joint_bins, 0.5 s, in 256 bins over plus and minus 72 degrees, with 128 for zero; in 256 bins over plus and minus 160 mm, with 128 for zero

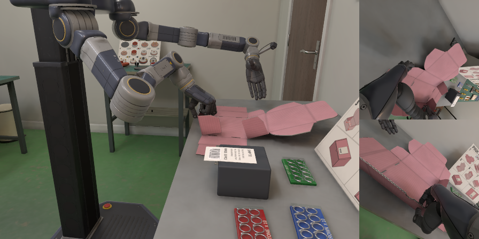R joints 30 56 -94 110 20 -89 77, 445 -43 833, 1 1 -100, 100 0 1, 0, tips 19 35 105, 20 50 103, 7 45 63, -11 43 56, -22 42 51. L joints 29 82 -91 22 138 -86 55, 644 190 943, -19 -97 -12, -37 -4 93, 96, tips 15 36 107, 21 -129 107, 4 -130 109, -13 -131 104, -30 -123 86. Torso joints 533. Base. Camera 509 -1001 1158, -15 94 -32, 99 16 -1

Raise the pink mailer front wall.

128 128 128 127 128 129 128 1 128 128 128 128 128 128 128 128 128 128 128 128 128 128 128 118 124 130 114 127 133 123 255 128 128 128 128 128 128 128 128 128 128 128 128 128 128 128 128 128 128 128
